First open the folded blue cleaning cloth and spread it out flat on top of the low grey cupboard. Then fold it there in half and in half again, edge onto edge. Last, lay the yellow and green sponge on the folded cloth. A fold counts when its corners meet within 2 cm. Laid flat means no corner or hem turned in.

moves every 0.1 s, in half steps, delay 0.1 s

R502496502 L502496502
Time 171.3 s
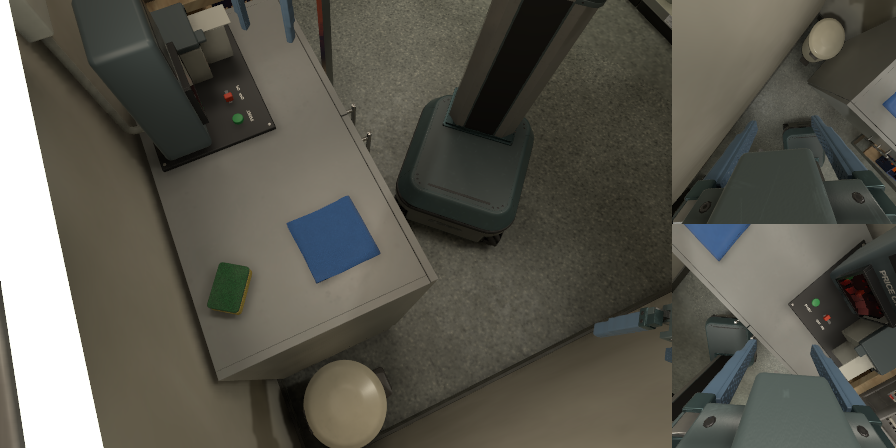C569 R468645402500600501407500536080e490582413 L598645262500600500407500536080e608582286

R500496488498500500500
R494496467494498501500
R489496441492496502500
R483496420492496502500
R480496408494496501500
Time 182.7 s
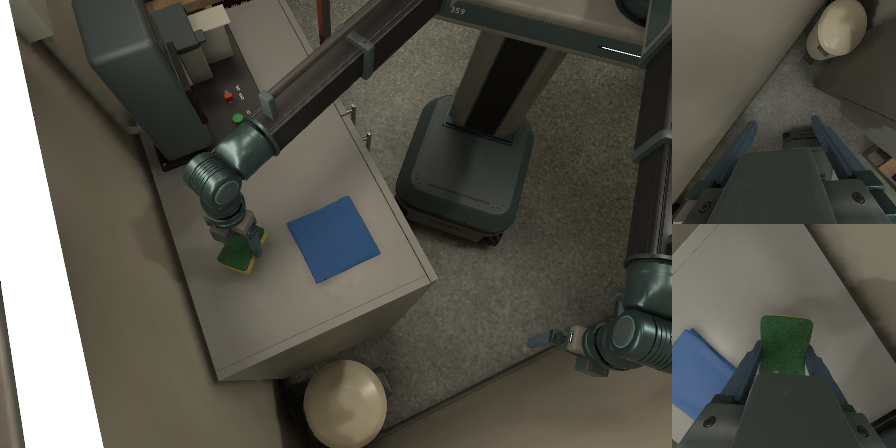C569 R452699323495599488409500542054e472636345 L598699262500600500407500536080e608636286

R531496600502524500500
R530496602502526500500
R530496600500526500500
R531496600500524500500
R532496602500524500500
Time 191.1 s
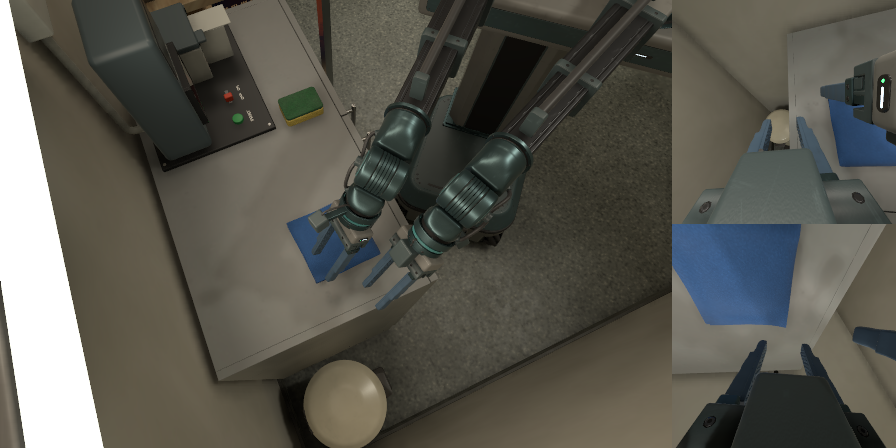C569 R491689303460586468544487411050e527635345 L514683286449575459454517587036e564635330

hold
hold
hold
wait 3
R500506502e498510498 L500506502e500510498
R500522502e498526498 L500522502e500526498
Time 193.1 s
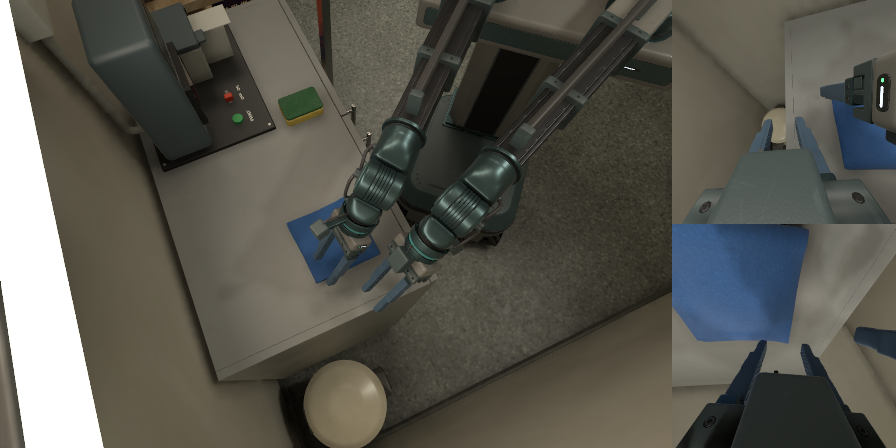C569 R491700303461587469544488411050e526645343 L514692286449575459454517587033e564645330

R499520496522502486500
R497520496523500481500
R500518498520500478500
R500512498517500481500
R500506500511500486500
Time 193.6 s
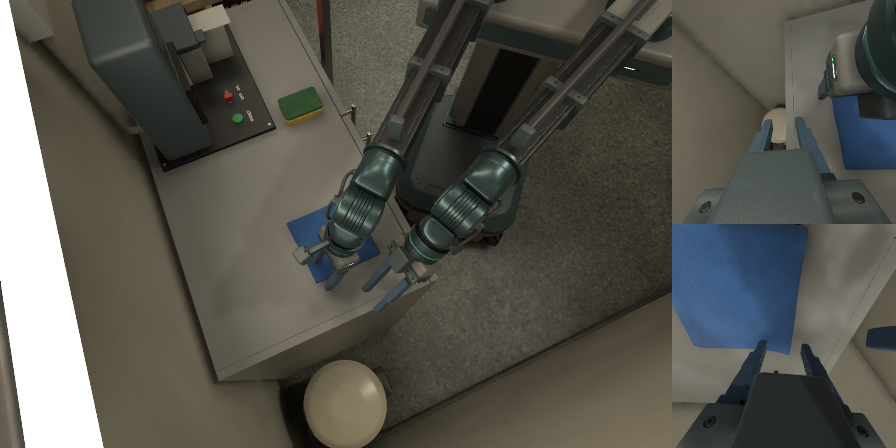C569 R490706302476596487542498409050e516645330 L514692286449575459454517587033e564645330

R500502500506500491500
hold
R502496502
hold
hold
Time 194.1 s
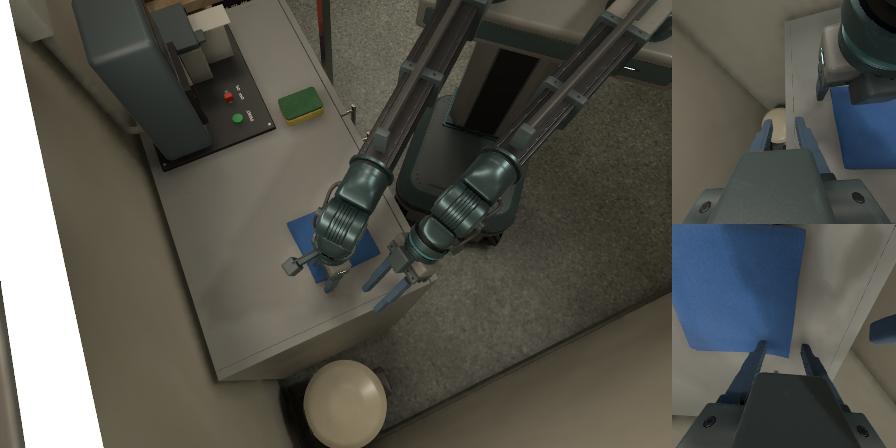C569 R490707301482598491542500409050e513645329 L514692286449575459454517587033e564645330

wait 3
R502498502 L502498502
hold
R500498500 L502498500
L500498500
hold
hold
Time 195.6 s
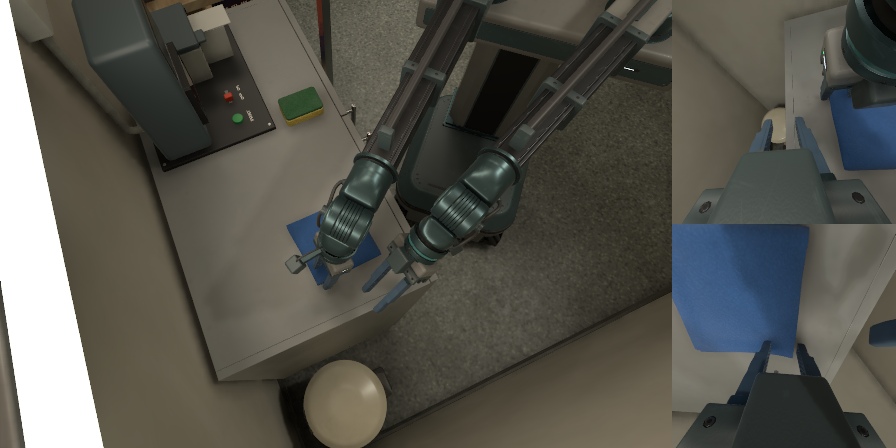C569 R490706302478597490542500409028e516645330 L514693286449575459454517587033e564645330

R500496502
hold
R500496502500500500490
R501496504500500500490
R501496504500500500497
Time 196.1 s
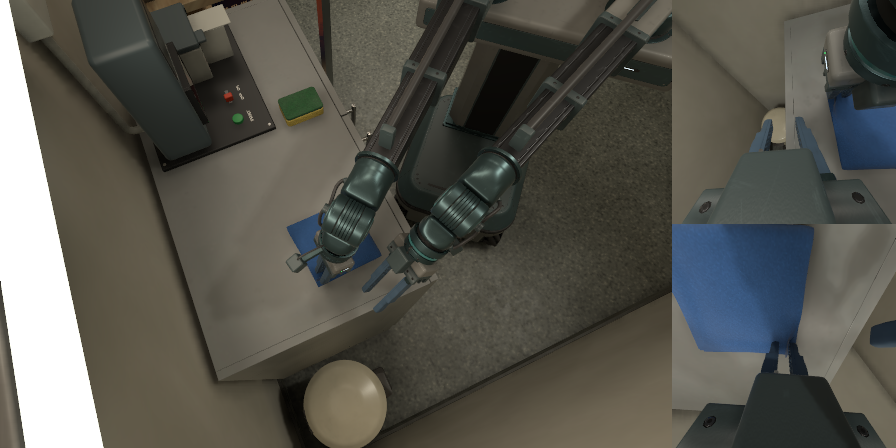C569 R489706302478597490542500409013e516645330 L514693286449575459454517587033e564645330

hold
R502496502500500500495
R502496502500500500495
R500496502
hold
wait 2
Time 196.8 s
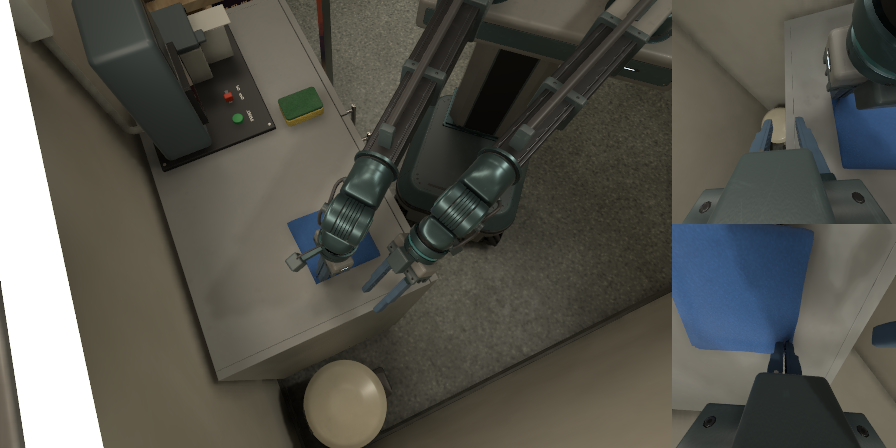C569 R489706302478597490542500409002e515645331 L514693286449575459454517587033e564645330

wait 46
R500494502498502502500
R501490506491504506500
R502486510481506510500
R503478518471510510500
R504472522463514507500 L500496502
R507468525457518500500 L497498505
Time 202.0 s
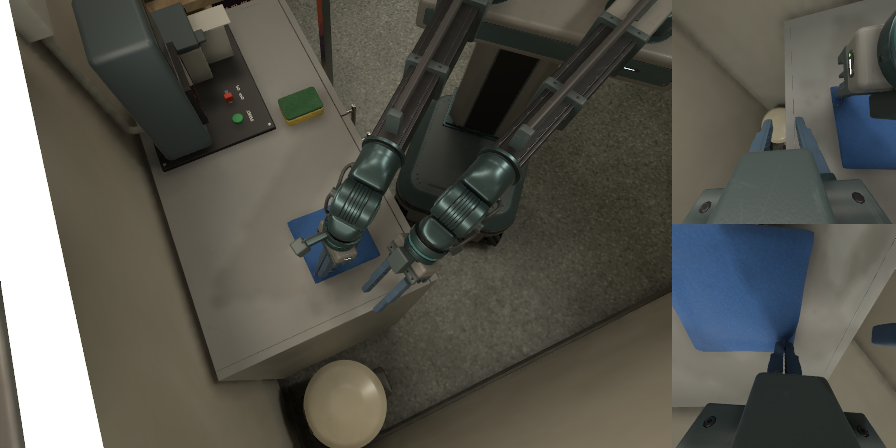C569 R489704305471592476537487408002e521645344 L514693286449575459454517587033e564645330

R510468529458522494500 L490500510502500498500
R513472534466528490500 L479504518503500495500
R515478538471534487500 L468506524505498495500
R517480537473538485500 L465508527505498493500
R520480539475538485500 L463508530507500493500
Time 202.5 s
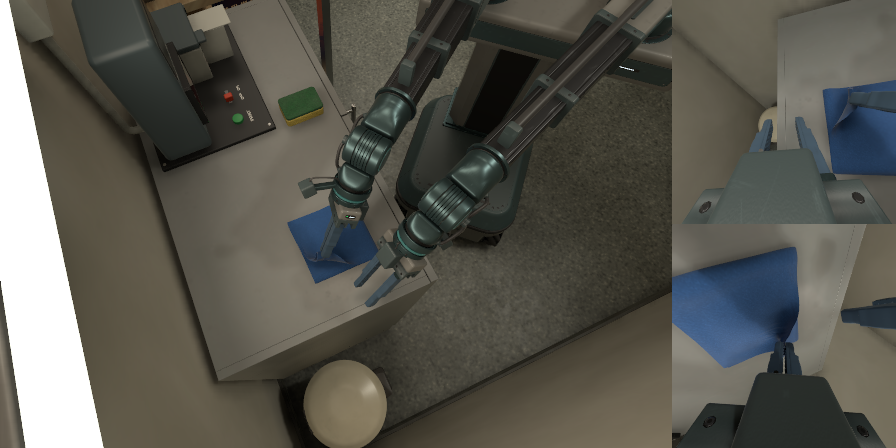C569 R492697313467583454510455411002e527645365 L508695290452578460454516587033e556645332

R520480541475538485500 L463510532507500493500
R520480541474538483500 L461510532507500493500
R518482539474538481500 L461508530507500493500
R517482537474536483500 L465508529507500493500
R516484531479528486500 L470506524505500493500
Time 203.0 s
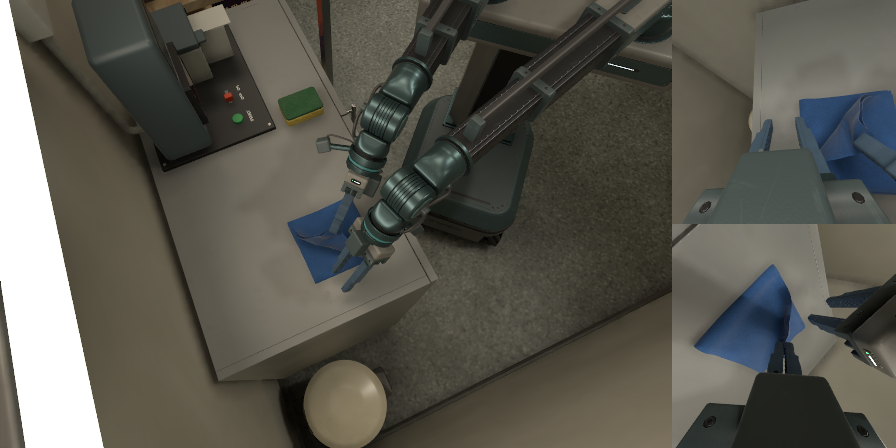C569 R497693324462576447471436429002e535645379 L497698298458584465455514588033e542645336

R513488524484520489500 L479504518505498493500
R507492513493512493500 L490500510
R503496506498504498500
hold
hold
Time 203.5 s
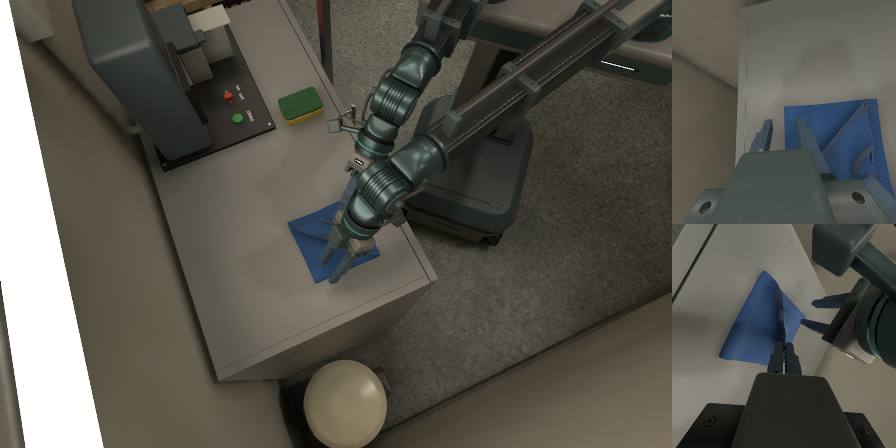C569 R499692328460574445458432440002e537645383 L493699301461586467455513588033e538645337

hold
L498506498505502495500
L491516496512502488500
L489522494517502481500
L489522494522502477500
L493520495526502479500
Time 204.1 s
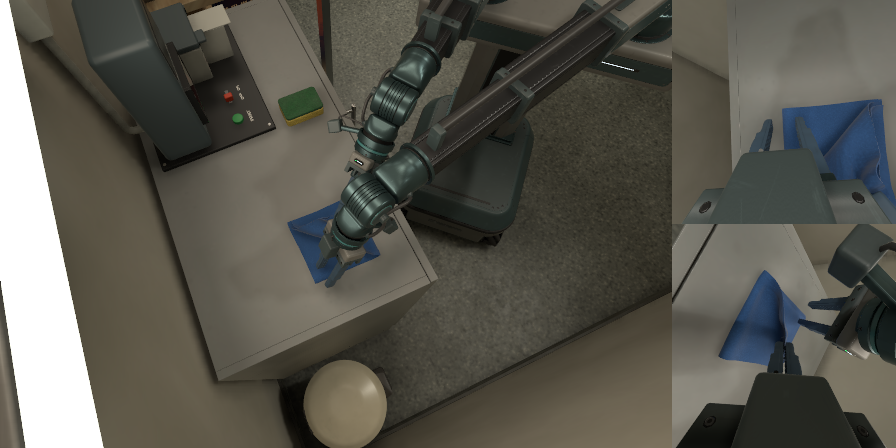C569 R499692328460573445458432440002e537645384 L490705300474595481458507591033e528645329

L496514499527502483500
L500508500524502485500
L500502502518500488500
L502500502509500492500
L502498502
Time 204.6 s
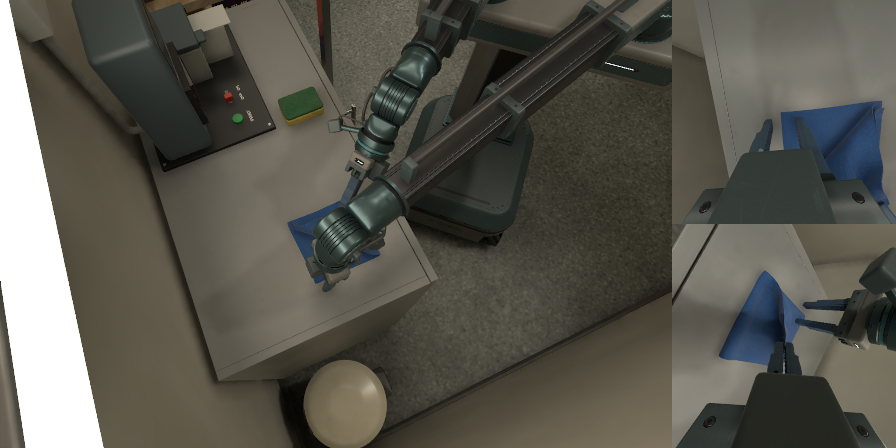C569 R499691328460573445458432440002e537645384 L490707299484599497459496591033e520645317

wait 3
L501498504500500500497
L499498506500500500490
L500498508
L498498511500500500482
L496496511
L497498507498500500493
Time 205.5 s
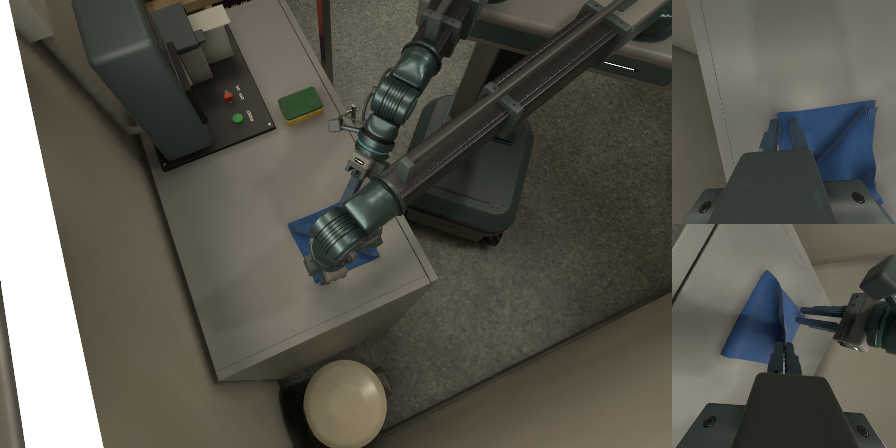C569 R499691328460573445458432440002e537645383 L489707301485599498459496591015e519645318

L496498511
L498498509498500500495
L496498511
L498498509
L498498509
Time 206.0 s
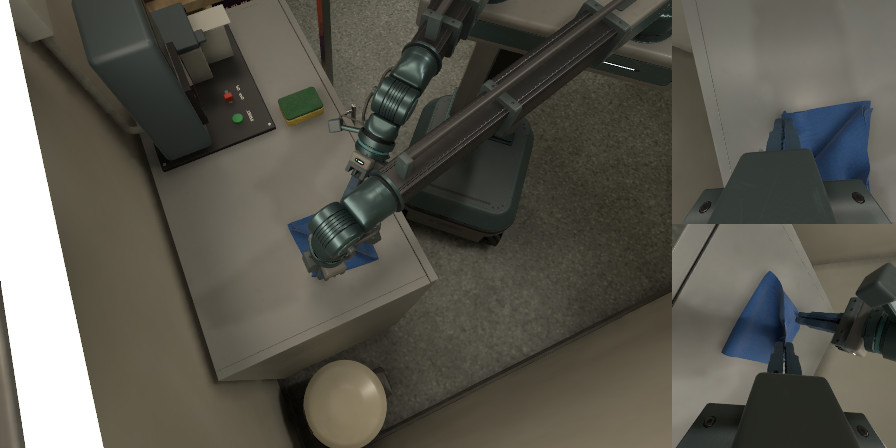C569 R499691328460573445458432440002e537645383 L489707303485599497459496591003e518645320

hold
R500498500 L497496507498500502500
L497494507495500507500
L497490507490500514500
L499486506488500521500
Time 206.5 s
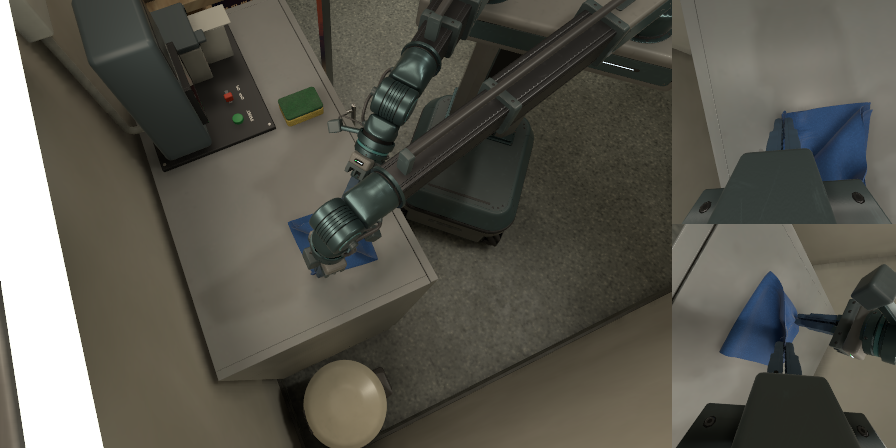C569 R499692328460573445458432440002e537645383 L488707304480598494459497591002e521645323

L500480508485498525500
L500474508483498526500
L498472509485500525500
L498472509490500522500
R502496502 L501482506494500513500
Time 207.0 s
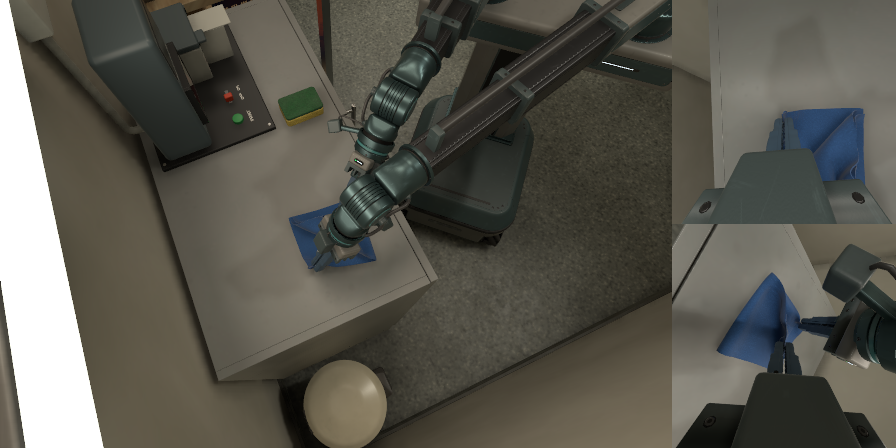C569 R499692328460573445458432440002e537645383 L487701306458589482459500591002e533645332

hold
hold
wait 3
R495492505496502499500 L500488500502492508500
R488488511492506500500 L500480500503482518500
R481482518488508500500 L500472500507474525500
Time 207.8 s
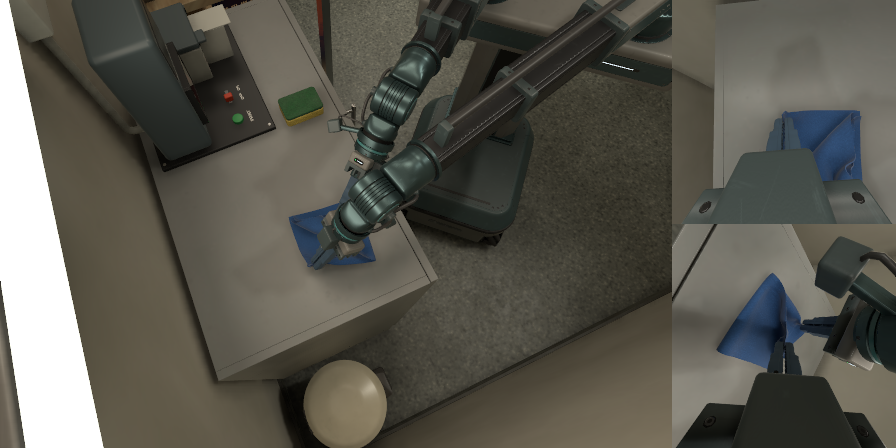C569 R498691328460572444457431442002e537645385 L487700306455587480455497589002e536645334

R476478521485508499500 L498466498508470531500
R474476521484510499500 L498464498510468533500
R472474522484510499500 L497462496515468534500
R470476524484510499500 L497462496517468533500
R465476527486512501500 L497464496519468533500
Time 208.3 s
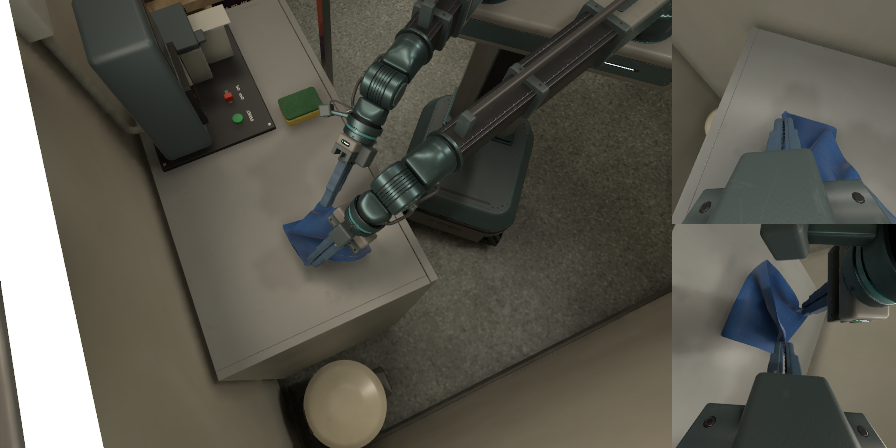C569 R490685335455564437452424457002e533645394 L486691305437572472435469569002e545645338

R459478530486512503500 L495468497522468530500
R452480536488514502500 L495470497526468530500
R448482538490514502500 L495472495528470527500
R448480538492514502500 L495472495528470527500
R448480538493516503500 L493472495530470527500
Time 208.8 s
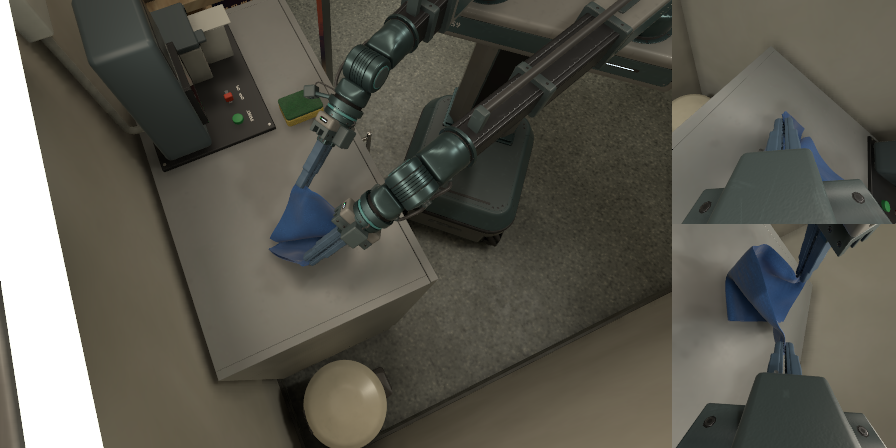C569 R476681344446556437448419472002e527645401 L484684303428561468431438537002e549645339

R448482538493516503500 L495474495530472527500
R448482538493516503500 L495474495530474529500
R446480539491516504500 L495474495532474528500
R449482540493514503500 L495476497532474527500
R457488539494514501500 L500480498531476525500
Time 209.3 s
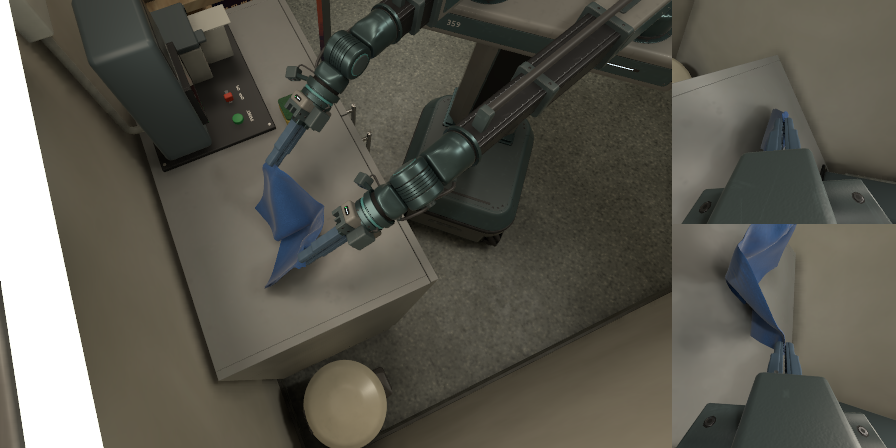C569 R462677354436550442448416485002e521645407 L482678302422552465445416498002e551645339

R479504537501512496500 L513496504529482513500
R507522535508508488500 L533518512524488499500
R540540537515504481500 L554538524519492484500
R566554536522502477500 L572552533517496472500
R580558535530504478500 L580558535514500467500
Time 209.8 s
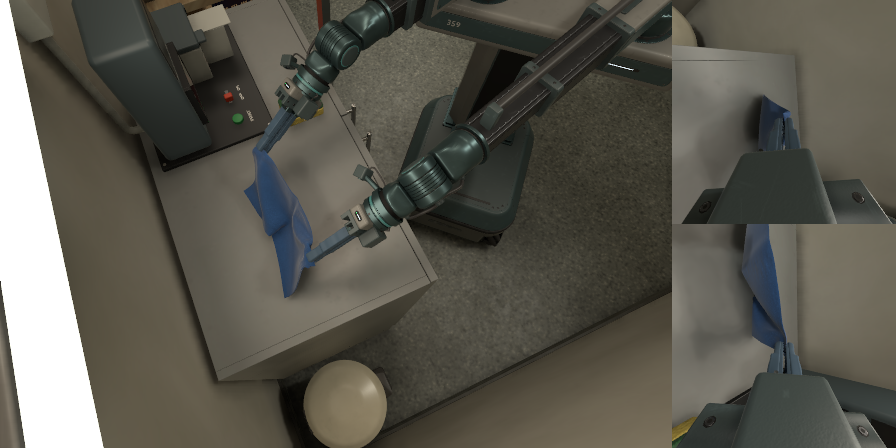C569 R466685364439563452436425482002e523645410 L492685306429563469443422474002e556645342

R586556536535506479500 L584556537514500465500
R589552538539508480500 L587552538516500466500
R589548540541510480500 L589548540516500466500
R587542538538508476500 L589544538516500464500
R581536537534506475508 L580536535514500467510
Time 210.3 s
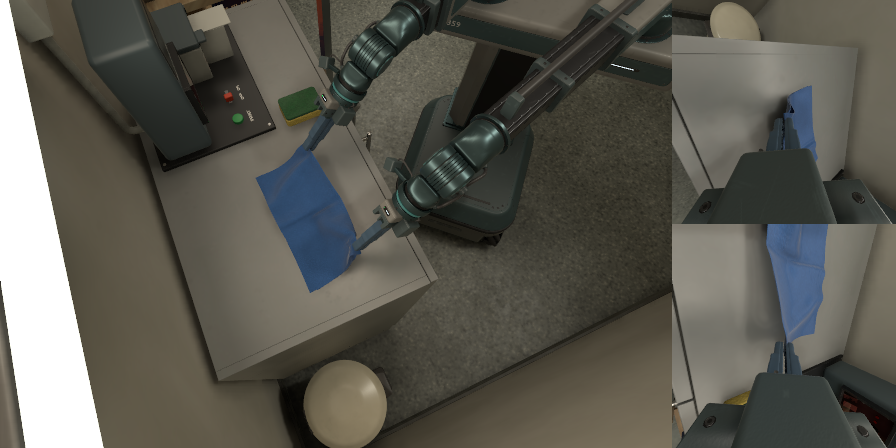C569 R487698373450584479423445466002e536645404 L513698315450584478423445466002e564645346

R558524527523504479500 L560524527512500475509
R536514516513502485519 L538512517507500484520
R520506508509500492500 L518504509505500493500
R509500502507500497525 L507500505506502499524
R505498503510502500500 L505496503511504504500
